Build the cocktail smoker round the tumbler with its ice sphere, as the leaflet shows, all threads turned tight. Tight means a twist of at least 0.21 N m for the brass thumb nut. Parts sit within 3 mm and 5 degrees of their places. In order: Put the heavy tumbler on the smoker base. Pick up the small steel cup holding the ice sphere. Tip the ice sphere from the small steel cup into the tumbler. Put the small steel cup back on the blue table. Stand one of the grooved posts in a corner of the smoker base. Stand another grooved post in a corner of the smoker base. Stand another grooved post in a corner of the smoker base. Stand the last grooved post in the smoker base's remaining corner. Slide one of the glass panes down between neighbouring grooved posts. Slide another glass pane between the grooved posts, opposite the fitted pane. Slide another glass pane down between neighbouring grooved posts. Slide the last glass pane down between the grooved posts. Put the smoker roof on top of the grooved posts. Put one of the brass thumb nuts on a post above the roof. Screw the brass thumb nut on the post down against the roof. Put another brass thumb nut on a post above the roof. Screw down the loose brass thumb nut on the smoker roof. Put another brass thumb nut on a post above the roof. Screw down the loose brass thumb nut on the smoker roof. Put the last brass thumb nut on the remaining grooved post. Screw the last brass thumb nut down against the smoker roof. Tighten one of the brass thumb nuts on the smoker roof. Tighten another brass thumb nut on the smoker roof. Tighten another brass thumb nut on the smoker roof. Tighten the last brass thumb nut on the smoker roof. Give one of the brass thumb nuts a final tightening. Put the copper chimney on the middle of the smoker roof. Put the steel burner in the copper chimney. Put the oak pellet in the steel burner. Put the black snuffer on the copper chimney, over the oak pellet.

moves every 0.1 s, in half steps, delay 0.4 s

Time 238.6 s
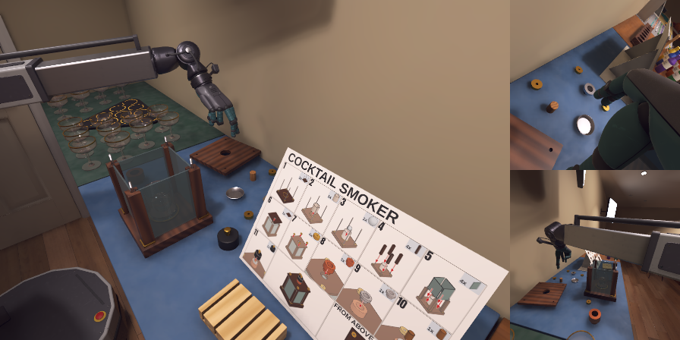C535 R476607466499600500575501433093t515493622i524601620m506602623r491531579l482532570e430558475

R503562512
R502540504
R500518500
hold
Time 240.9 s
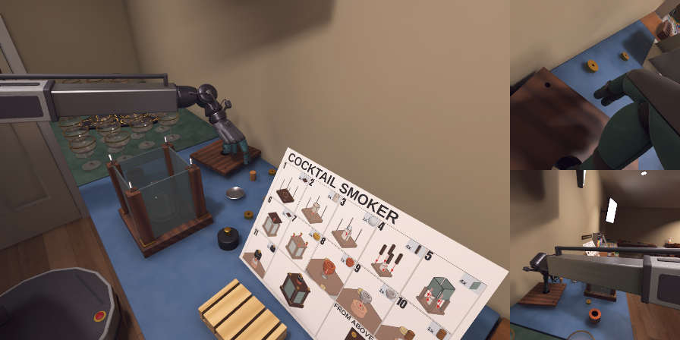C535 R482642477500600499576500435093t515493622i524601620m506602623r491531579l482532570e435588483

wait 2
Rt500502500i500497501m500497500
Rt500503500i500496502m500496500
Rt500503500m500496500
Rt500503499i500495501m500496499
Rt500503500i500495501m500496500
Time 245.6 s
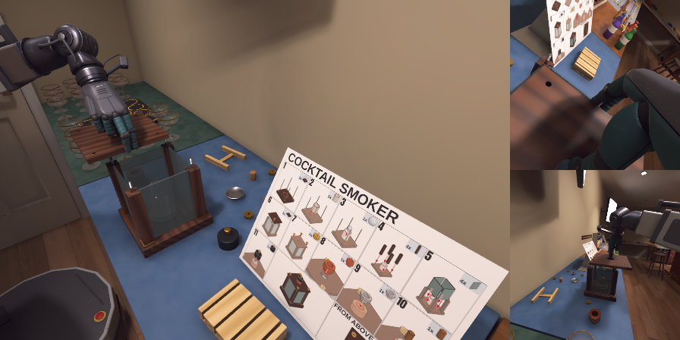C535 R420585403500600500562500422069t515504623i523587623m506588623r492528565l483531556e375540422

R500498503
hold
hold
hold
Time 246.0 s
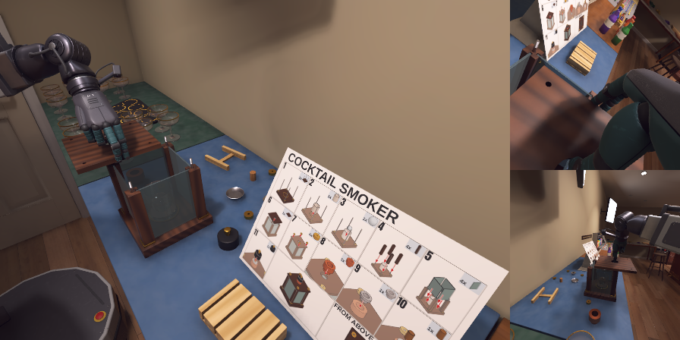C535 R418588401500600500561500421069t515504623i523587623m506588623r492528565l483531556e373543421

R502498504
hold
R502500504502500501500
hold
R500498503
R503498502
R520498497
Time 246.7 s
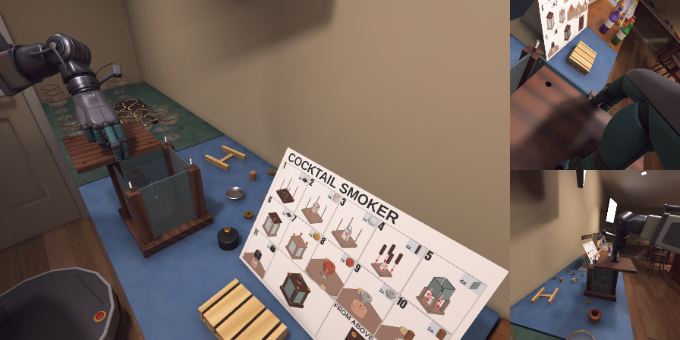C535 R418588401500600500561500421069t515504623i523587623m506588623r492528565l483531556e374542421

R542500491
R565502484503500500500
R577502481
R580502480
R573504483503498500500
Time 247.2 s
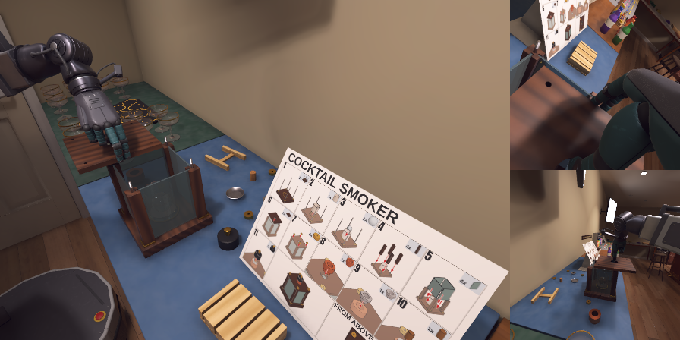C535 R421588401500600500561500421069t515504623i523587623m506588623r492528565l483531556e378542420

R554508488
R532512494
R513508500
R503502502t501533495i500482500r500501498
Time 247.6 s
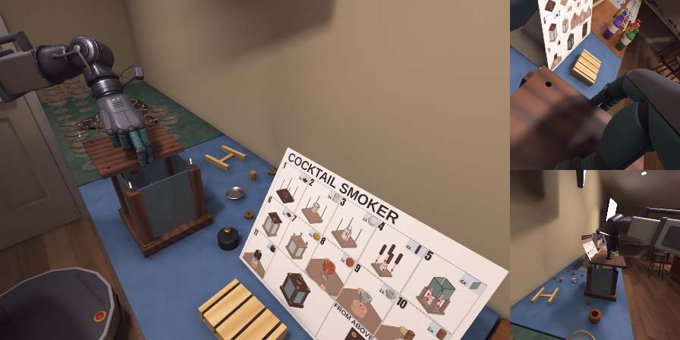C535 R437589396500600501561501421069t515504623i523587623m506588623r492528565l483531556e394542416

hold
R500498503
hold
R500500503500502500500
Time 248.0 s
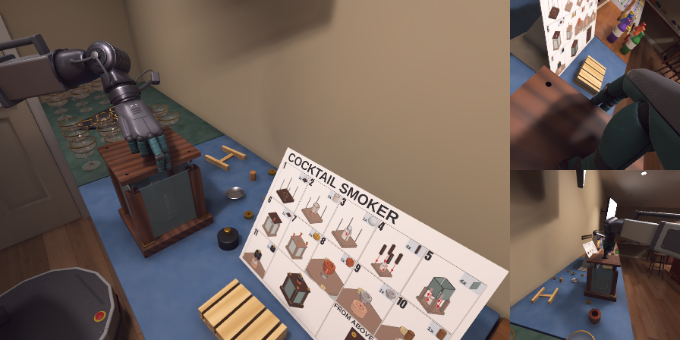C535 R443591395500600502562501421069t515504623i523587623m506588623r492528565l483531556e398544414

R500504503
R500504503
R500504503
R500504503
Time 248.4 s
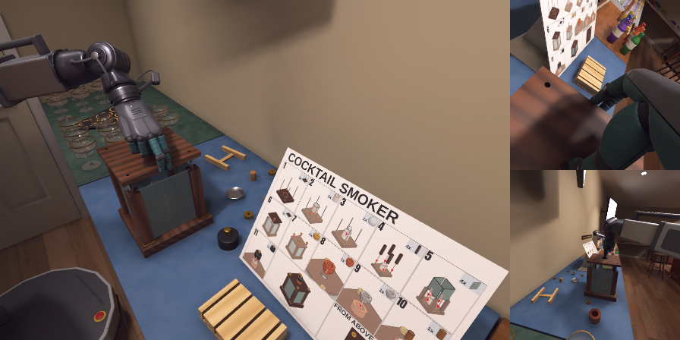C535 R443592395501600502562501421069t514504623i525587623m507588623r492529564l483531556e398544415

R500504503t503533495
R500504503
R500504503
R500504503
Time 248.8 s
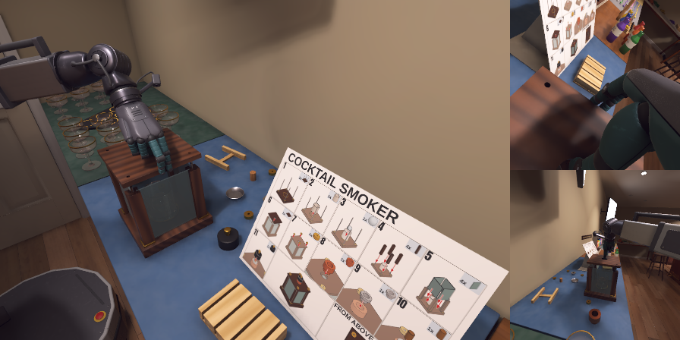C535 R443593395501600502561501421069t514504623i525587623m507588623r492529564l483531556e398546415

R500504503500500500500
R500502503
Rt504533495i498482500
hold
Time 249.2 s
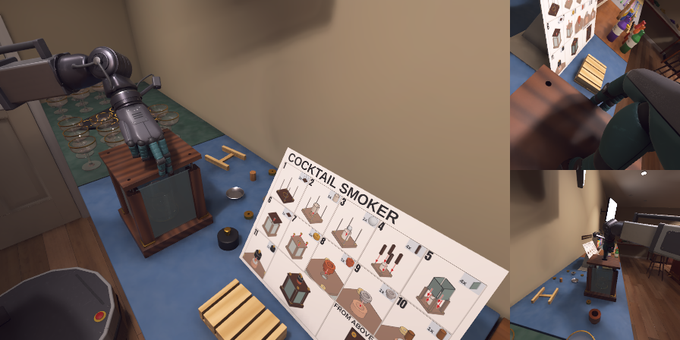C535 R443594395501600502561501421069t514504623i525587623m507588623r492529564l483531556e398547415

hold
R500500503
R500506503
R500508503
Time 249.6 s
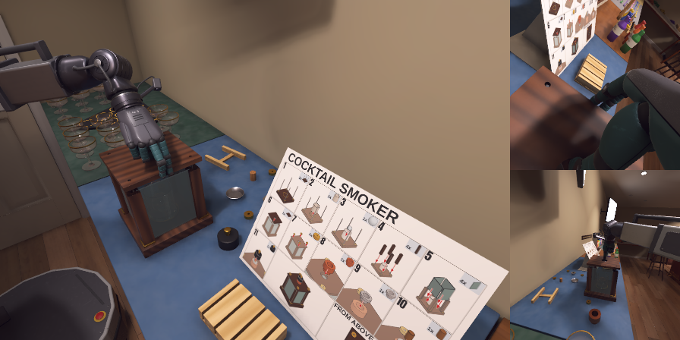C535 R443595395501600502561501421069t515504623i525587623m507588623r492529564l483531556e398547415

R502508504
R502506504
hold
R499502504
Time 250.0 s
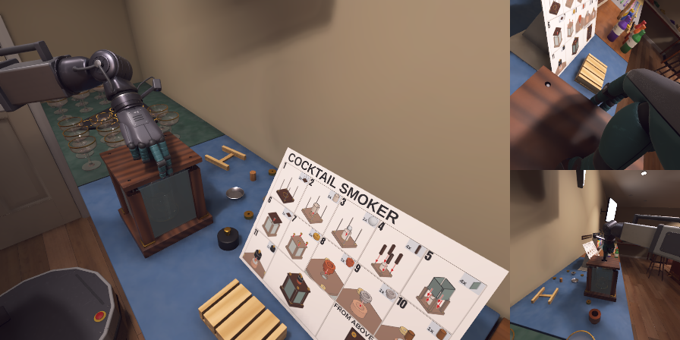C535 R443596395501600502561501421069t515504623i524587623m507588623r492529564l483531556e398548415

R498504503
R499504502
R500506500
R499500504
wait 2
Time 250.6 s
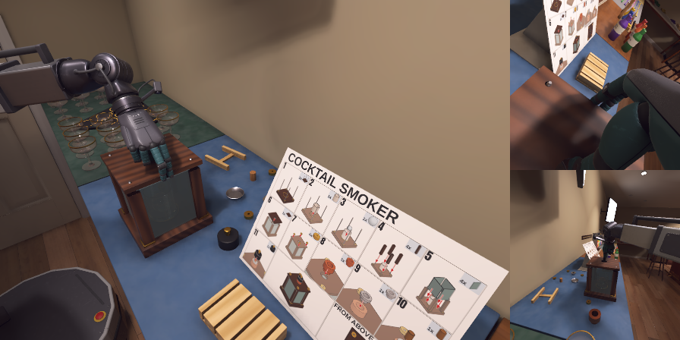C535 R443597395501600502561501421069t515504623i524588623m507588623r492529564l483531556e398549415

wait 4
R499500502500502500500
hold
R500502503
R502504504
R499506504
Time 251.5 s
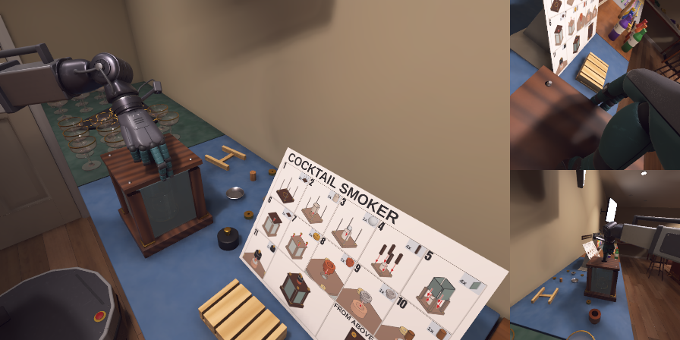C535 R443597395501600502561501421069t515504623i524588623m507588623r492529564l483531556e398549415

R498508503
R496508502
R500498503
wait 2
Rt505532495
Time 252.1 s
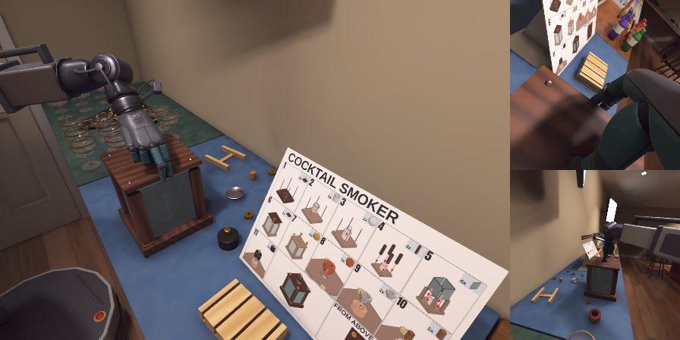C535 R443597395501600502561501421069t515504623i525588623m507588623r492529564l483531556e398549415

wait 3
R503498502500500500500
hold
R503500502
R502504504
hold
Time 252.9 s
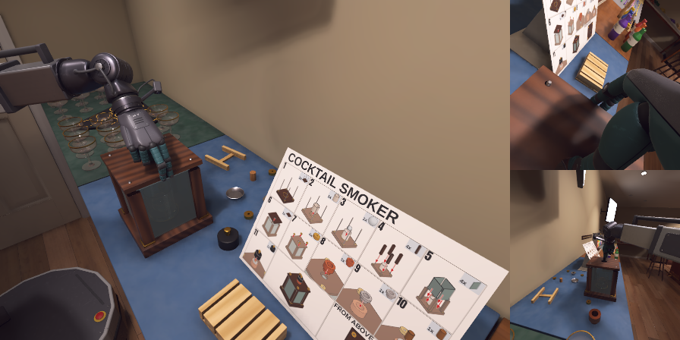C535 R443597395501600502561501421069t516504623i525588623m507588623r492529564l483531556e398549415

R500506503
hold
R500498503
R499500504
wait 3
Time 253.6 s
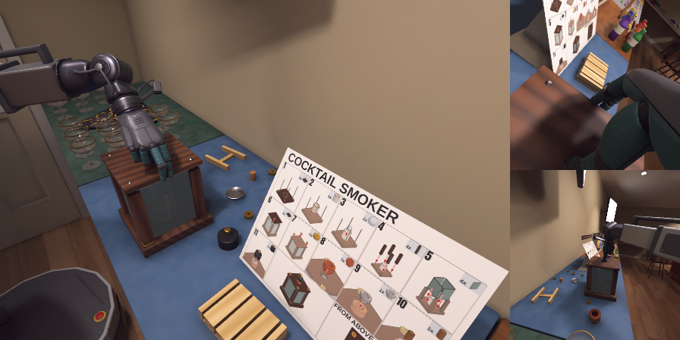C535 R443597395501600502561501421069t516504623i524588623m507588623r492529564l483531556e398549415

hold
R499502504
R499500504
R499500502
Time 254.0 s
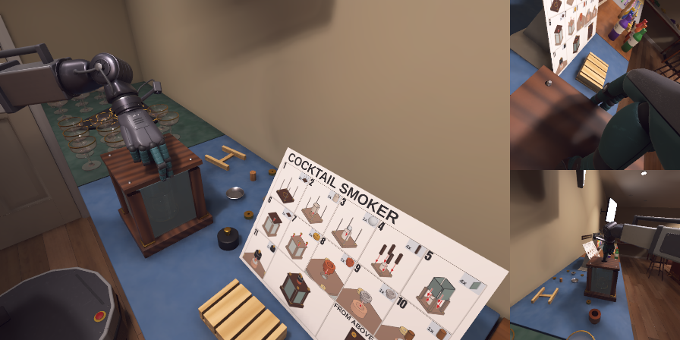C535 R443597395501600502561501421069t516504623i524588623m507588623r492529564l483531556e398549415

R500502503
R502504507
R500506507
R496506505
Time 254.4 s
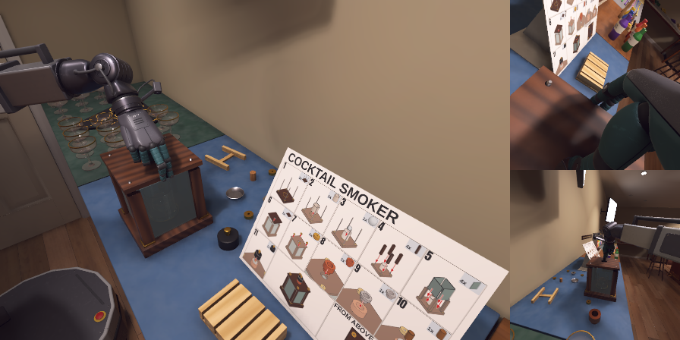C535 R443597395501600502561501421069t516505623i524588623m507589623r492529564l483531556e398549415

R495504504
R494502501
R498502499
R500502497
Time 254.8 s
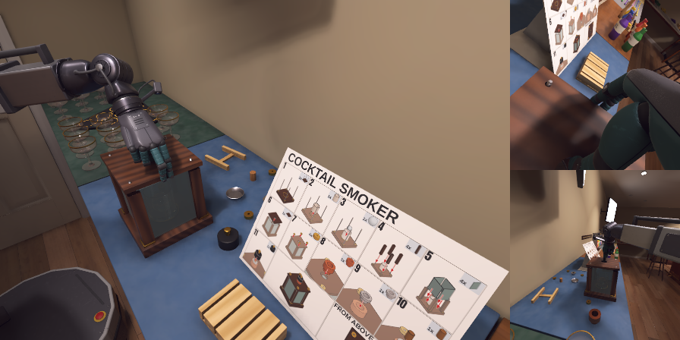C535 R443598395501600502561501421069t515505623i524589623m507589623r492529564l483531556e397550415

R503502500
R504504501
R505504504
R505502506
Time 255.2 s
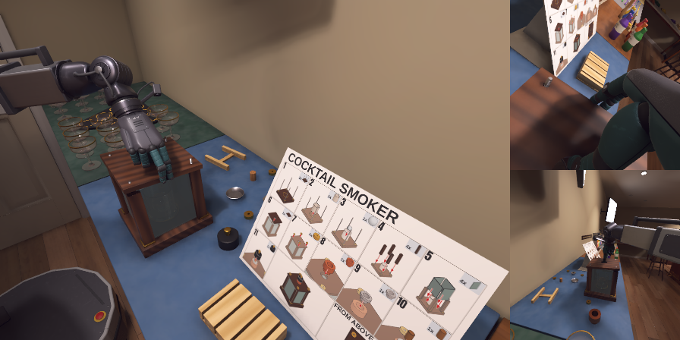C535 R443598395501600502561501421069t517505623i525589623m507589623r492529564l483531556e397550414

R501502506
R498504503
R498504503
R500504503
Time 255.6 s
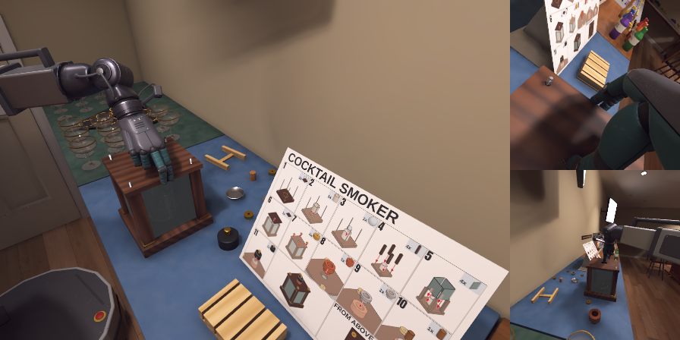C535 R443599394501600502561501421069t516505623i525588623m507589623r492529564l483531556e398551415

R500504503
hold
Rt503532494m499483498
hold
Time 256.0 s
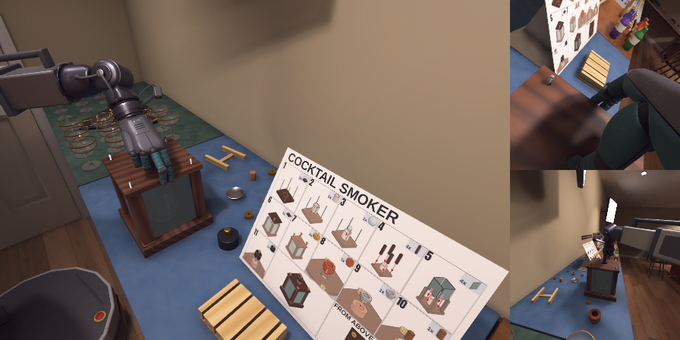C535 R443600395501600502561501421069t516505623i525589623m506589623r492529564l483531556e397551415

R500498503
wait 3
R502500501500500500500t502527496i498483500m500485498
Rt501511500i499493501m500494500
R500500503t500499500i500501500m500501500r500500501
Rr500500499
Rm500501500r500500499
Rt501500500i500501500m500501500r500500499
Rt500499500i500502500m500502500
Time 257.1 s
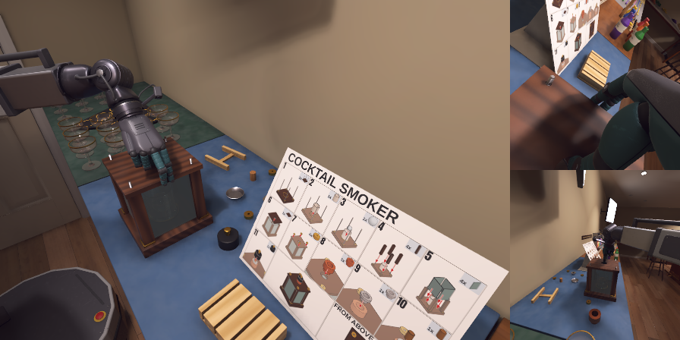C535 R443600395501600502561501421071t516504623i524590623m506590623r492529564l483531556e397551414

Rt500495500i500506499m500506500r500500503l500500502
Rt500493499i500508498m500508500l500500505
Rt500492500i500508498m500510500r499501509l500500509
Rm500506500l500499508
Rr499501505l500501508
Rt499500500i499501500r500501503
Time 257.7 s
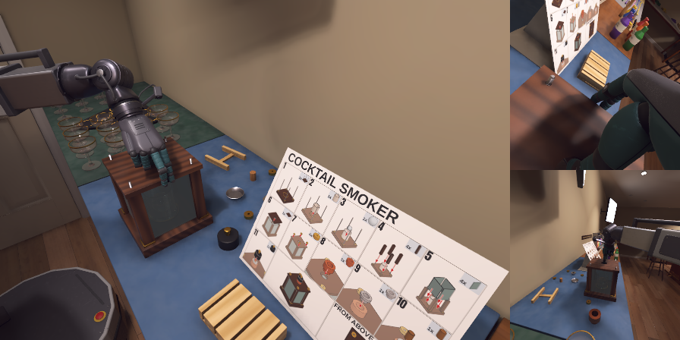C535 R443600395501600502561501421082t516498622i524596621m506596623r492529566l483531558e397551415

R500490503498500499500r500501503l500502504
R500480503r500501503
R500484503l500501502
R500492503l500500502
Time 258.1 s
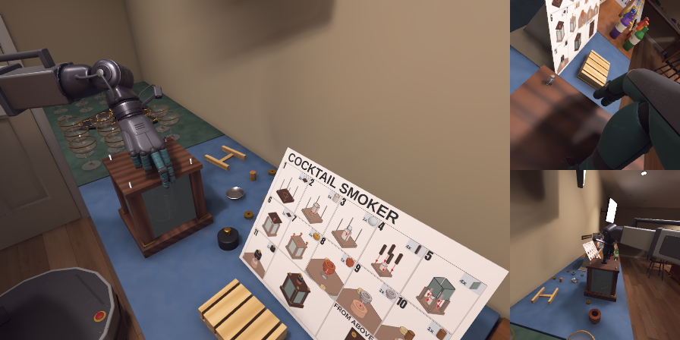C535 R443600395501600502561501421093t515493622i524601620m506602623r492530575l482531567e397551415

hold
hold
R495486514500506500500i500499501
R490472527500512500500t500503499i500496501m500497499
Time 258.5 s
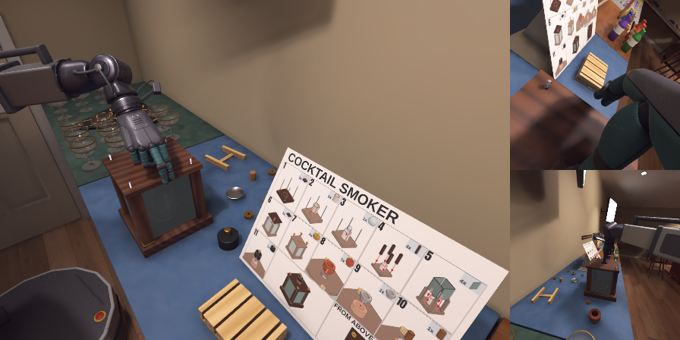C535 R443597395502600502561500421093t515494622i524601620m506602623r492531578l482532569e397549415

R482474547500520500500t500507500i500493502m500493500
R475486564499528502500t500509500i500491502m500490500
R469492574499534502500t500511500i500491502m500489500
R467492578499536502500t500511500i500491501m500489500
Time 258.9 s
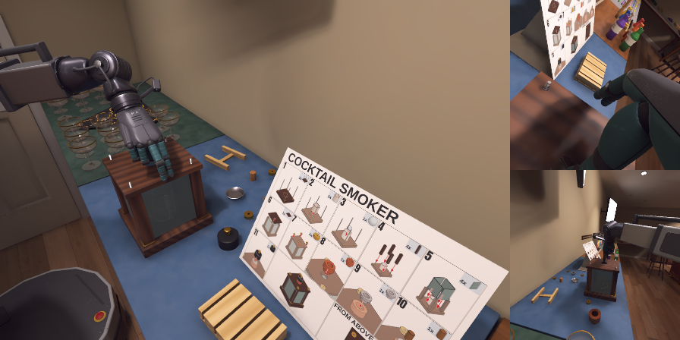C535 R442594397502600502558500418091t515494622i524600620m506601623r492531578l482532570e397547418

R467492580499536502500t500510500i500490501m500489500
R466492582499536502500t500508500i500489500m500489500
R466492582500536503500t500506500i500496500m500495500
R467494580500536503500t500505500i500498500m500495500
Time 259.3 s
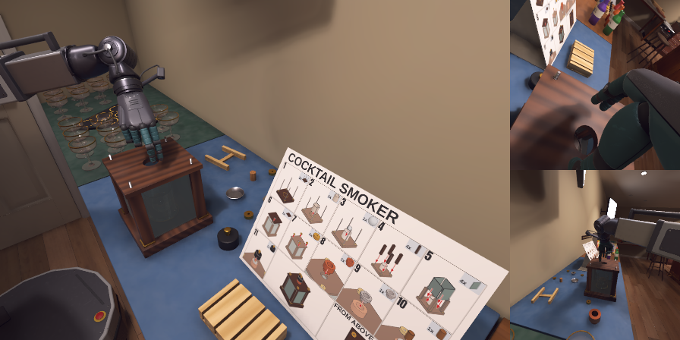C535 R435591412502600500537500407068t515506622i523589623m506589623r492531578l482532570e396545433

R467498580500536503500m500499500
R469508577502534501500t500501499i500495500m500495499r500500499l501500500
R474538568502530501500t500497500i500501500m500499500r499500500l500501501
R480570553500524503500t500499500i500498500
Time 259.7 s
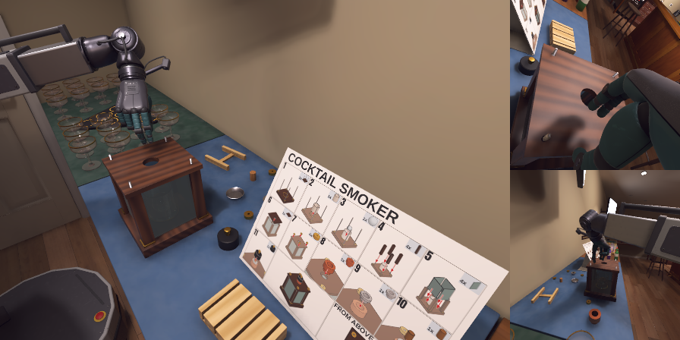C535 R428590429501600499511499401050t515515622i523581623m506579623r492531578l482532570e396543450

R490590530t500502500i500498500m500499500
R498598513502504501500t501514497i500491499m500493498r500499497l501500498
R500600503t500502500i500501500m500501500r501500500l501500500
R502598501t500500501i500501500m500502500
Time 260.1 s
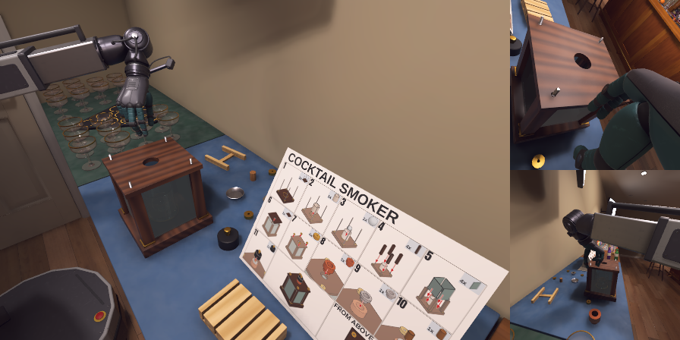C535 R421597443501600499488499401048t515515622i524579623m506577623r491531578l481532570e397550463

R502594501t499495501r500500501
R502584501
R502564501
R500546500
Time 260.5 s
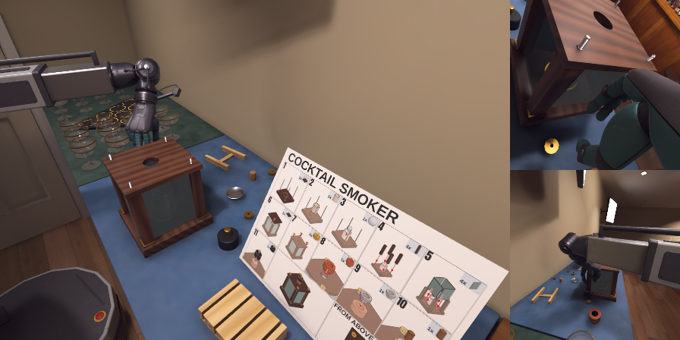C535 R421619444500600499486499401041t515520622i524577623m506576622r492531578l482532570e397568464

R500526500
hold
hold
hold
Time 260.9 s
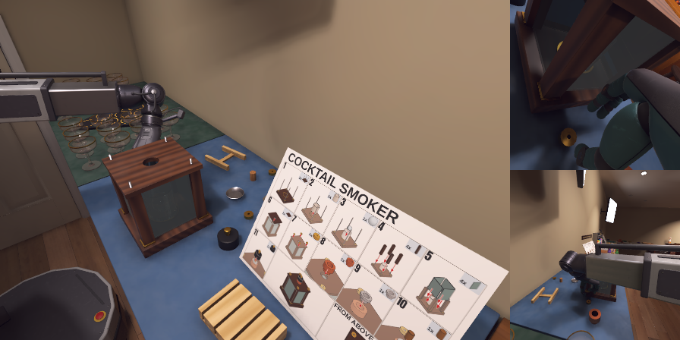C535 R421634444500600499486499401044t515518622i524577623m506577622r491531579l482532570e398580464

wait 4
R502516501
R502532501
R503544502
R502546504
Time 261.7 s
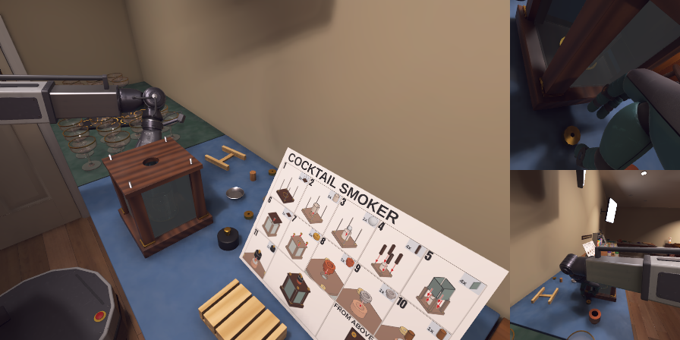C535 R421635444500600499486499401044t515518622i524577623m506577622r491531579l482532570e398581464

R500538503
R502528501
hold
R502504501
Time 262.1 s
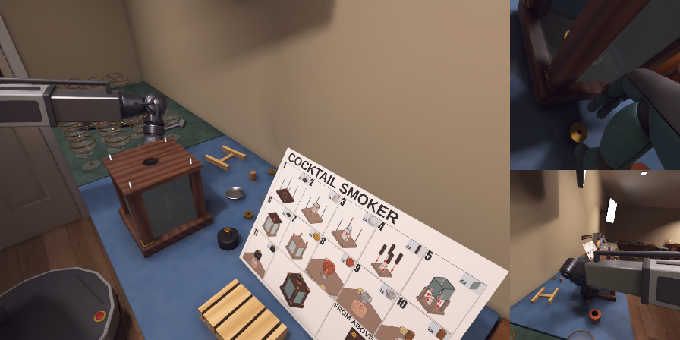C535 R421643444500600499486499401044t515518622i524577623m506577622r491531579l482532570e398589464

hold
hold
Rt500502500i500498500m500499500
Rt500505500i500494500m500496500
